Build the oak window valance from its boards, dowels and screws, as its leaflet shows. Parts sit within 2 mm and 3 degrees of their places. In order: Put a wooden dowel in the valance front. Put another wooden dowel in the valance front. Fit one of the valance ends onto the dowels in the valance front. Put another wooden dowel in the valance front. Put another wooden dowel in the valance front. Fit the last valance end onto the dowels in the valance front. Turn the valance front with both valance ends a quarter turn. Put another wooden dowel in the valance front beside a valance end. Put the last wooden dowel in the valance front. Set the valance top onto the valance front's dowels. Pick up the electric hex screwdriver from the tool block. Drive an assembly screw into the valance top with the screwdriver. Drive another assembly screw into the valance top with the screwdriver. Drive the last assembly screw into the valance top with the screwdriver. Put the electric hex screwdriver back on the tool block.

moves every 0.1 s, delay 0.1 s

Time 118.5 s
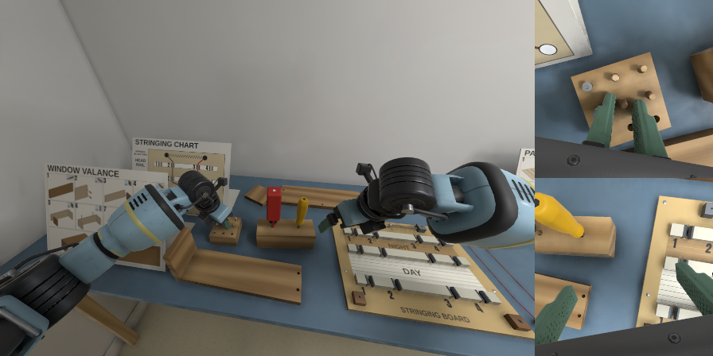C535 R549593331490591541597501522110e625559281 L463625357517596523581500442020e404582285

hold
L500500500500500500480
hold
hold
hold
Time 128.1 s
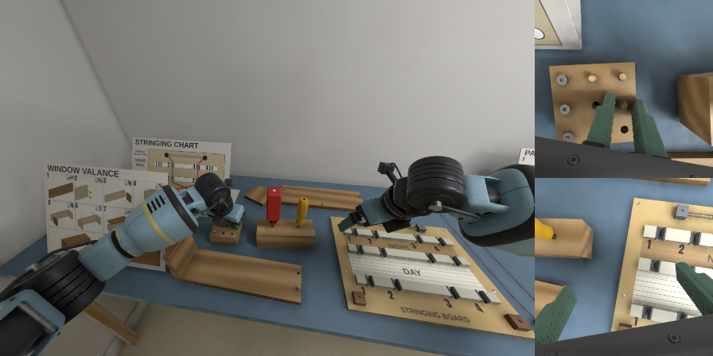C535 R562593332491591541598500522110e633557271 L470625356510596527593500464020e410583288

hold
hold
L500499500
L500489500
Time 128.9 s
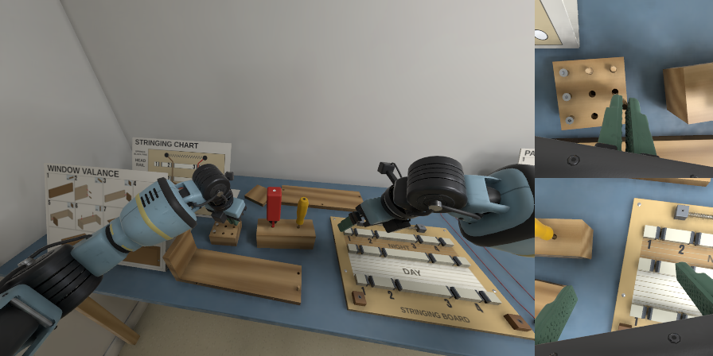C535 R562593332491591541598500522110e633557271 L473616351512595527592500460006e409580288

R500500500 L529489458499513501500
L534496460499514500500
L539501465499513500500
L543506472499512500500
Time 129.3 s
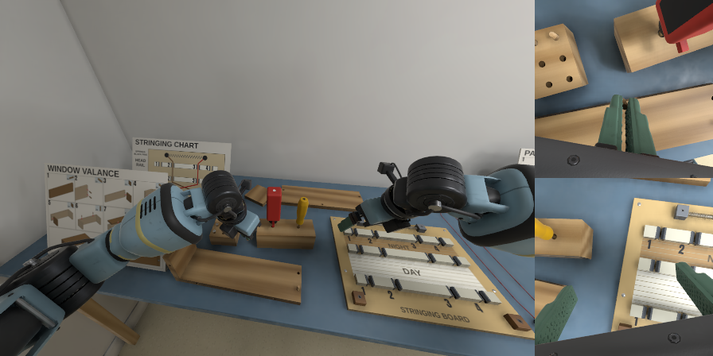C535 R562593332491591541598500522110e633557271 L489612332517596524581501441006e413581289

L546510477500511500500
L547513481500511499500
L547515483500510499500
L544517485500509500500
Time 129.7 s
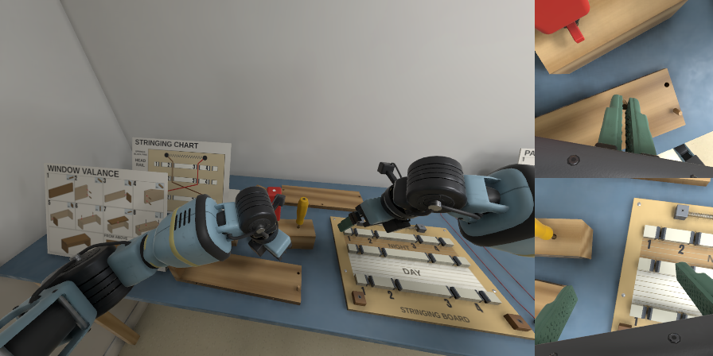C535 R562593332491591541598500522110e633557271 L510617323521596520570500429006e427584291

L539517488500508500500
L527518492500506500500
L514517495
L505511498500501499500
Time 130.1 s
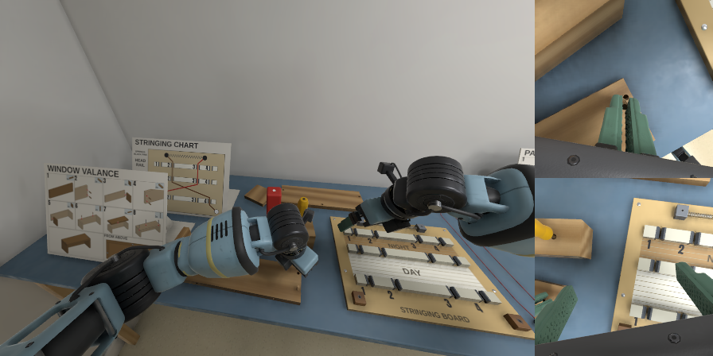C535 R562593332491591541598500522110e633557271 L522624319522596519564501423006e435586291

hold
L500501500
hold
hold
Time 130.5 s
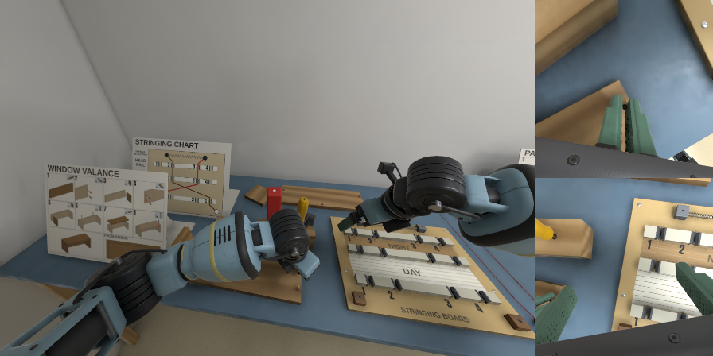C535 R562593332491591541598500522110e633557271 L523626319523596518563500422006e436587290

L499501500
L499504500
L500506500
L500506500
L500505500
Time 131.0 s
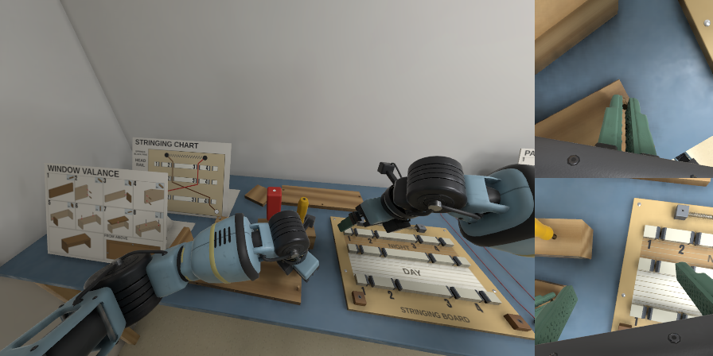C535 R562593332491591541598500522110e633557271 L522628319523596518563500422006e436588290

L500505500e501505498
Le501505498
hold
L500502500
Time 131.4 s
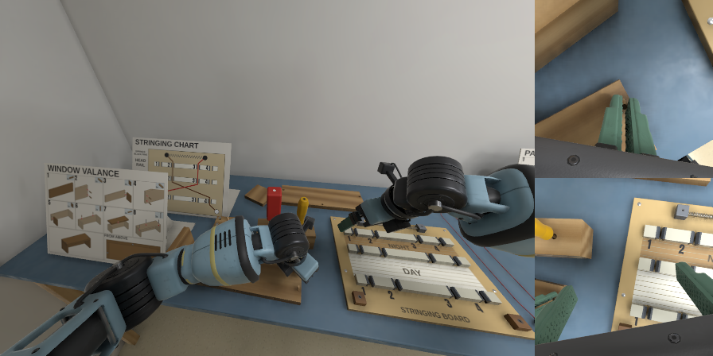C535 R562593332491591541598500522110e633557271 L522629319523596519563500422006e436589289

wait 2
L500504500
L500508500
L500512500
L500514500
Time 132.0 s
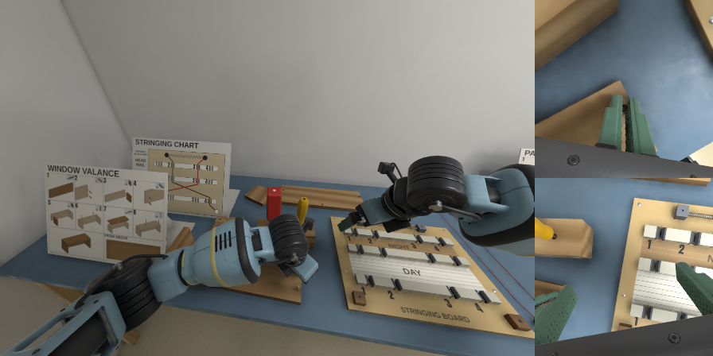C535 R562593332491591541598500522110e633557271 L522630319523596519563500422006e436589289

L500514500
L500514500
L500514500
L500512500
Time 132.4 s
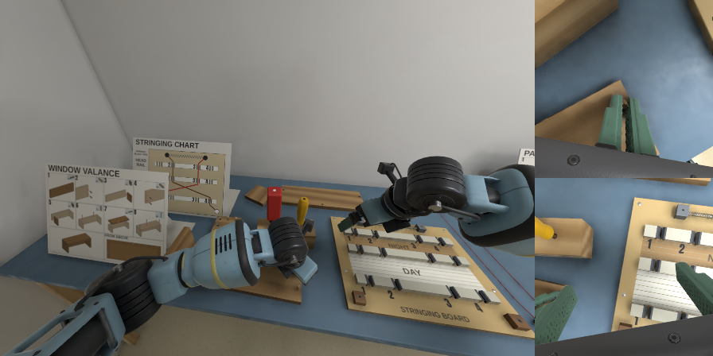C535 R562593332491591541598500522110e633557271 L523632319523595519563500422006e436590289

L500508500
L500502500
L500500500
hold
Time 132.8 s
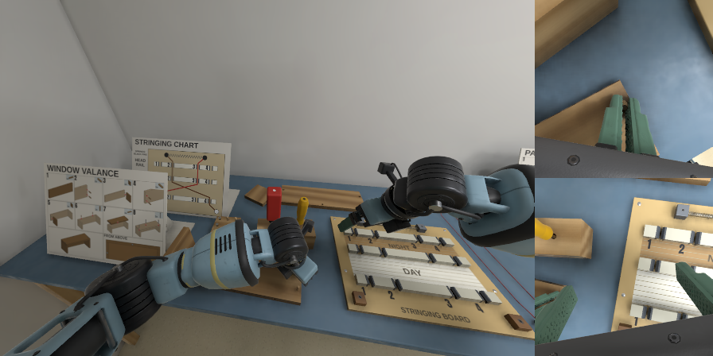C535 R562593331491591541598500522110e633557271 L522631318523596519563500422006e436590288

hold
hold
L500500500500500501514
hold
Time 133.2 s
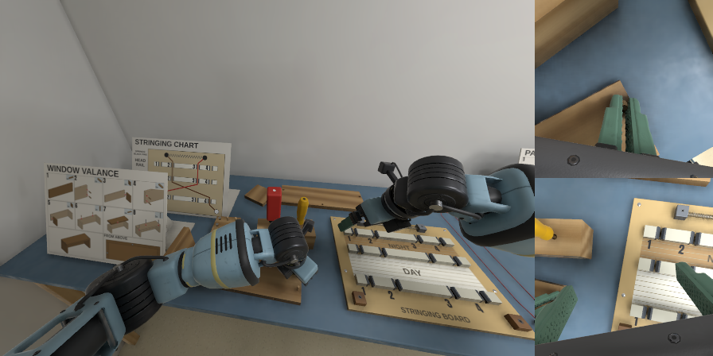C535 R562593332491591541598500522110e633557271 L522632319523596519563500422007e436590289

L500500500500500500500
hold
L500499500
L499490500
L497478500500499500500
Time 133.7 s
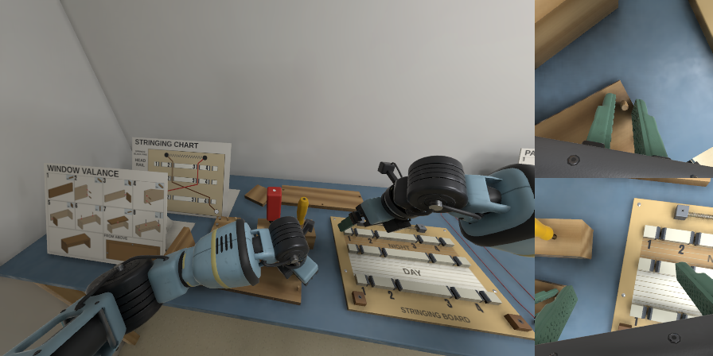C535 R562593332491591541598500522110e633557271 L522631319522596519563501422020e436589289

L484471500501496500500
L468469499501493499500
L459470499501491499500
L456472499501490499500
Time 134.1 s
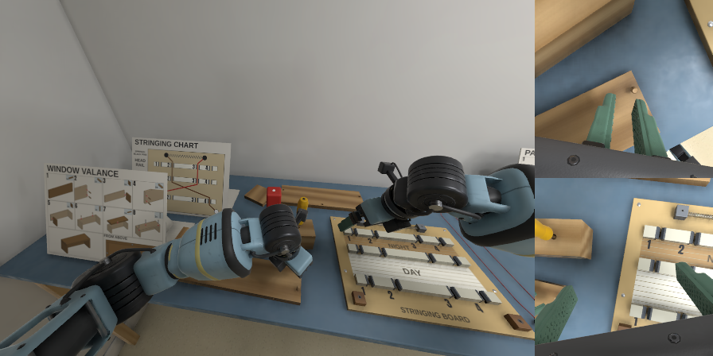C535 R562593332491591541598500522110e633557271 L515620319522595521568501426020e430586290

L455473500501489500500
L455473499501489500500
L455473499502489500500e462482495
L454474499501489500500e460476494
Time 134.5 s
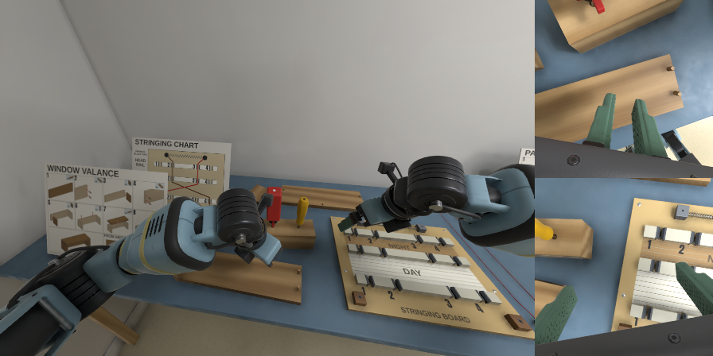C535 R562593332491591541598500522110e633557271 L496607318519594527578501438020e414582289

L454473499501490499500e458470492
L455473499501490499500e460473489
L455473499501489500500e465479485
L455473499501489500500e466479482
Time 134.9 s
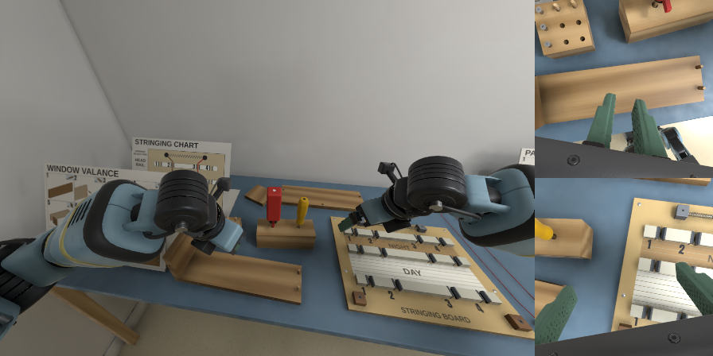C535 R562593331491591541598500522110e633557271 L476595318516593532587502451020e396571285

L455473500501490499500e464473479
L455474499501490499500e466476477
L455473499502490500500
L455473499502489500500
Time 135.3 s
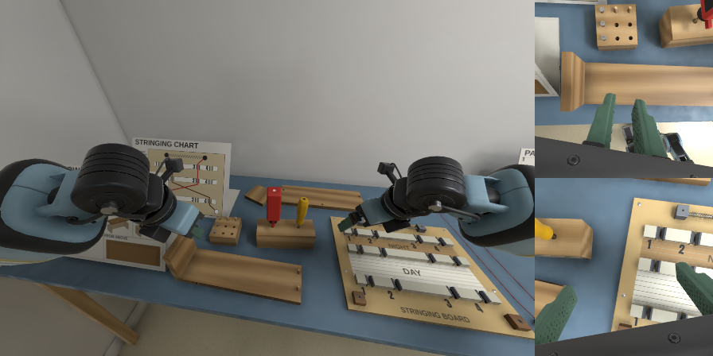C535 R562593332491591541598500522110e633557271 L456583318512592536594501466020e381561276

L455474499501489499500
L455473499501490499500
L456474499501490500500
L458475499502490500500
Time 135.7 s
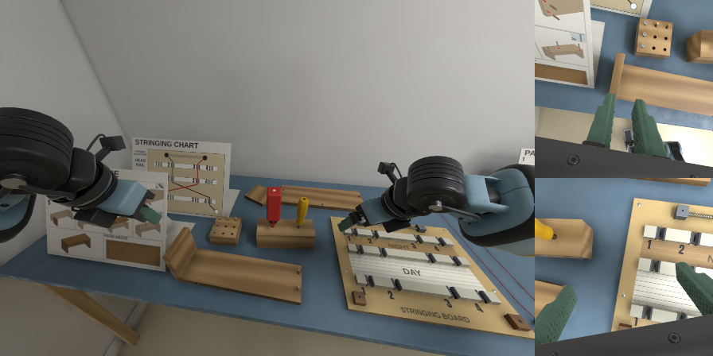C535 R562593332491591541598500522110e633557271 L435571318507591540598500482020e370555265

L464478499502491500500
L472484499501493500500
L484491500
L495497501500499500500
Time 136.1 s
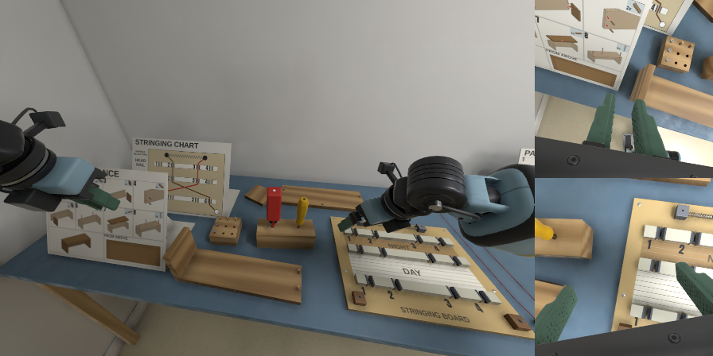C535 R562593332491591541598500522110e633557271 L419561317502590543600500496020e363551256

hold
L500500500
hold
B501498499
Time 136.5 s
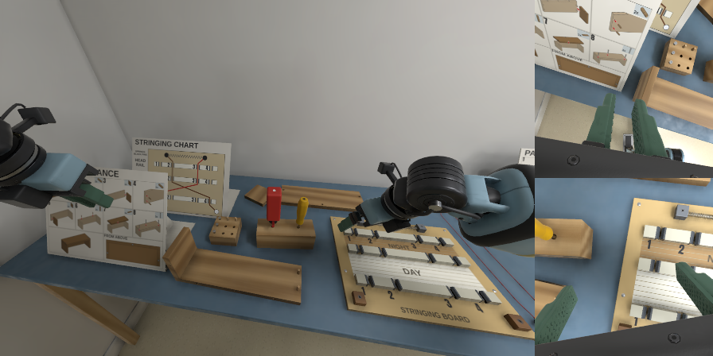C535 R562593332491591541598500522110e633557271 L418561317502590543600500496020e363551255

B502495498
B504491496
B506487494
B508484492
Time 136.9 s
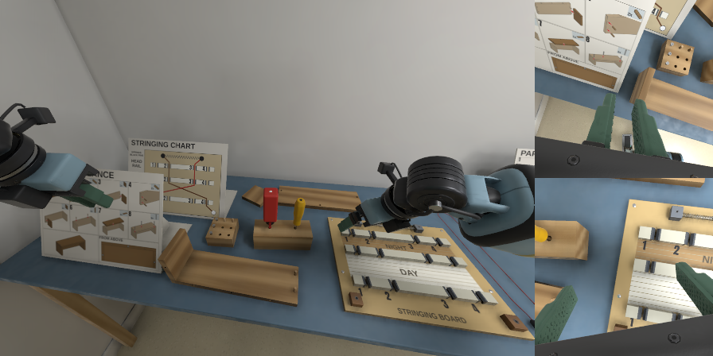C535 R562593332491591541598500522110e633557271 L418561318502590543600500496020e363551255

B510480491
B511477490
B512474488
B514471487
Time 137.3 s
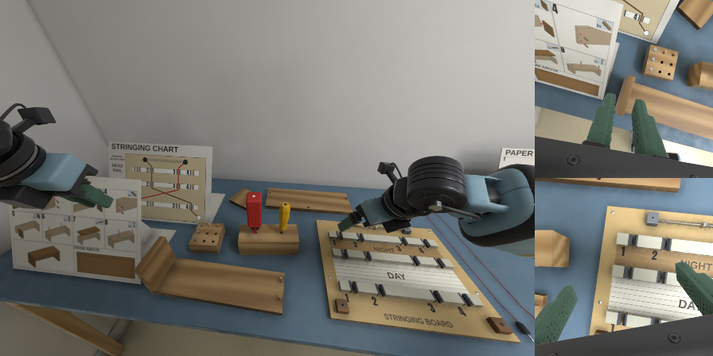C535 R562593332491591541598500522110e633557271 L418561317502590543600500496020e363551255

B515468486
B516466485
B516464484
B517463483
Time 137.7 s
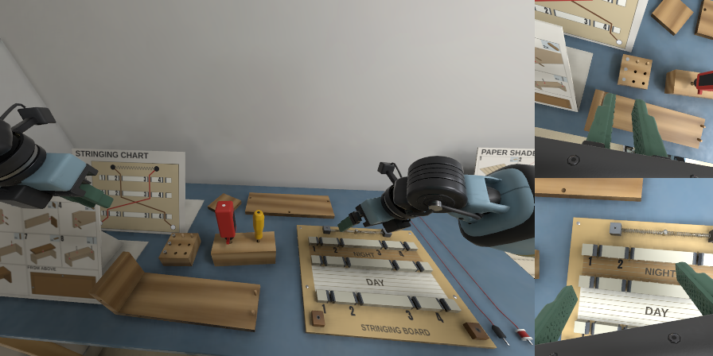C535 R562593332491591541598500522110e631557270 L418561317502590543600500496020e361551253

B517463483
B518462483
B518462483
B517463483
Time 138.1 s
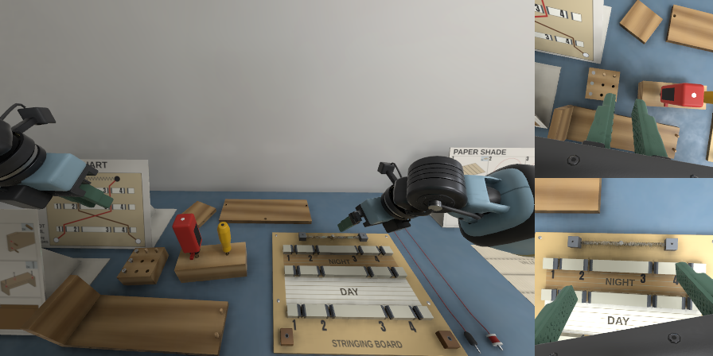C535 R562593332491591541598500522110e631557270 L418561317502590543600500496020e361551253

B517463483
B517464484
B516466485
B515468486
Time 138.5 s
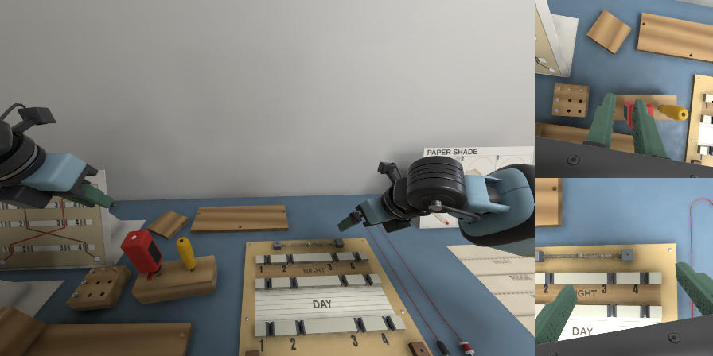C535 R562593332491591541598500522110e631557270 L418561317501590543600500496020e361551254

B514471487
B512474488
B511476489
B510479490
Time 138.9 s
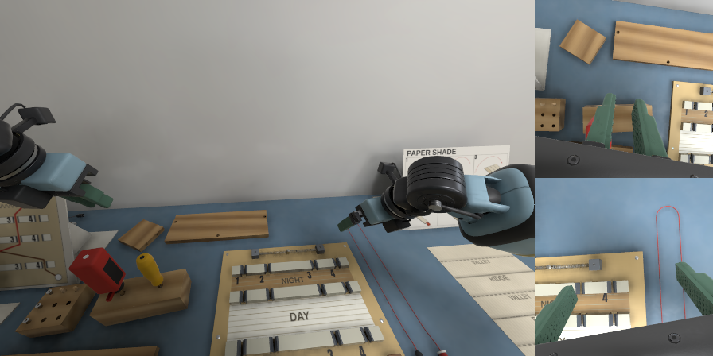C535 R562593332491591541598500522110e633557271 L418561317501590543600500496020e363551255

B508483492
B506487494
B504491496
B503495498
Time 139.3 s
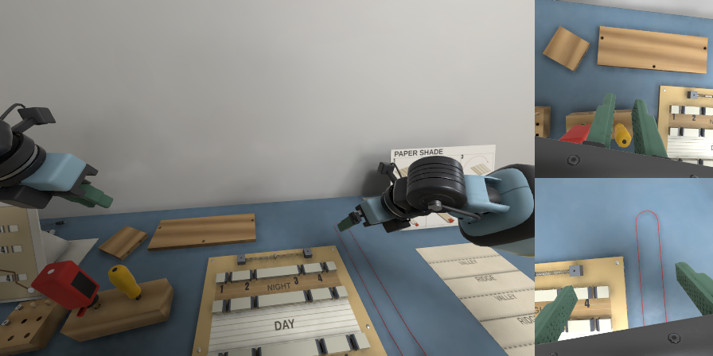C535 R562593332491591541598500522110e633557271 L418561317501590543600500496020e363551255

hold
hold
hold
hold
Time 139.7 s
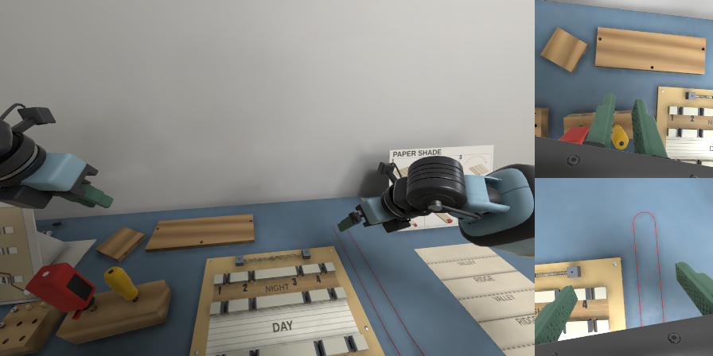C535 R562593332491591541598500522110e633557271 L418561317502590543600500496020e363551255

hold
hold
hold
hold
L497500504500496498540
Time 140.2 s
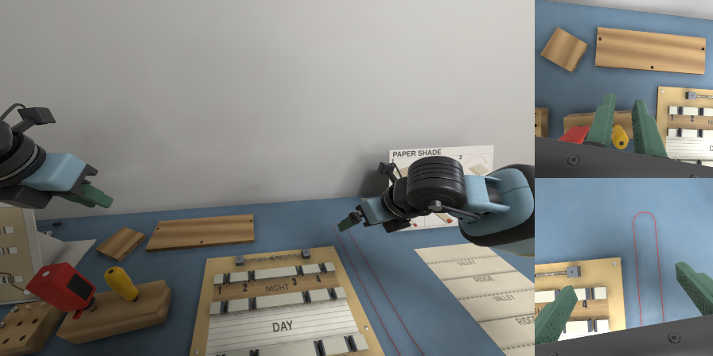C535 R562593332491591541598500522110e633557271 L418561317502590543600500496020e363551255

L493501508499491496540
L489502511499487495540
L487502514499485494540
L487502515499484494540
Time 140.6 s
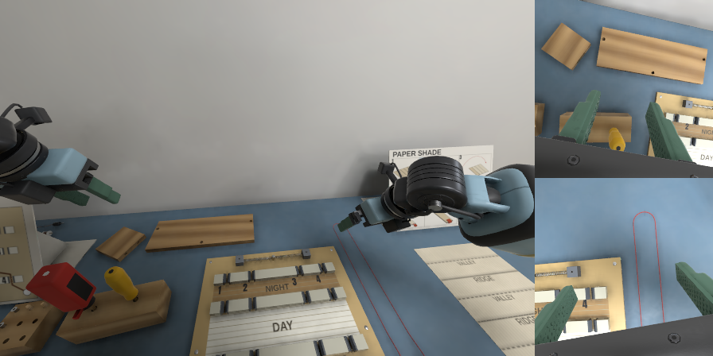C535 R562593332491591541598500522110e633557271 L414561321501591542599494511066e363552256

L487502515499484494537
L487502515499484493500
L487502515499484493500
L486502514499484494500
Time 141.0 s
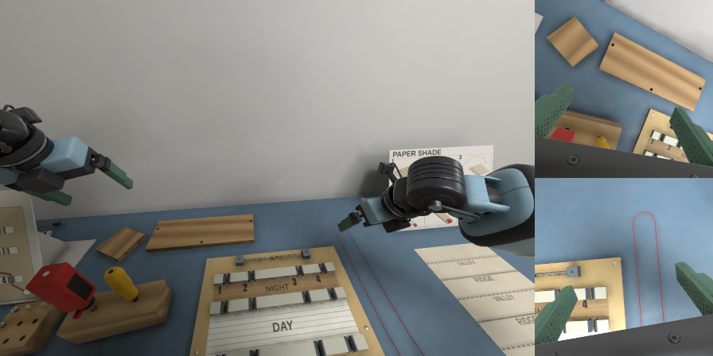C535 R562593332491591541598500522110e633557271 L409562327500592540594486532110e364552257

L486502514499484494500
L487502515499484493500
L487501515499484493500
L487501515499483494500
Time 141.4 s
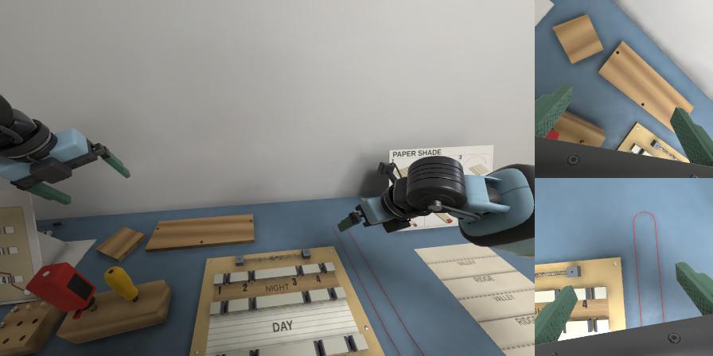C535 R562593332491591541598500522110e633557271 L403563334500592538581478554110e365553259

L487501515499483494500
L487502515499484494500
L486503515499484494500
L486506515498484494500
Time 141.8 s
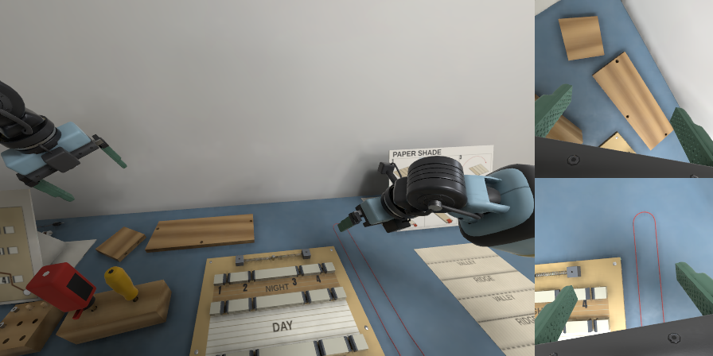C535 R562593332491591541598500522110e633557271 L397564341499593536559471575110e368553263

L486510516497485494500
L485519518493487494500
L485528519489489495500
L487537518486493496500
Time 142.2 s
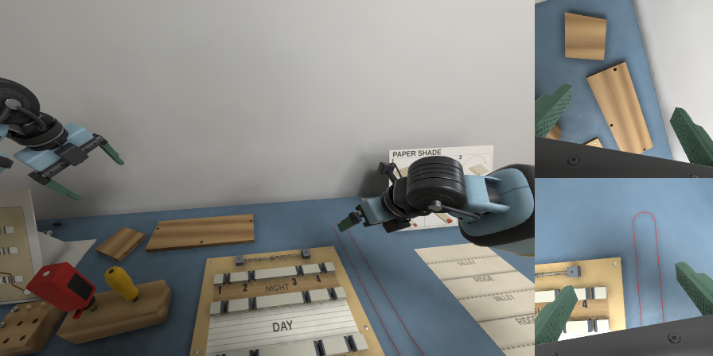C535 R562593332491591541598500522110e633557271 L390571349501596528539474588110e373554269

L489543516484497497500
L490546513484500498500
L489547509486501499500
L488549503490500499500
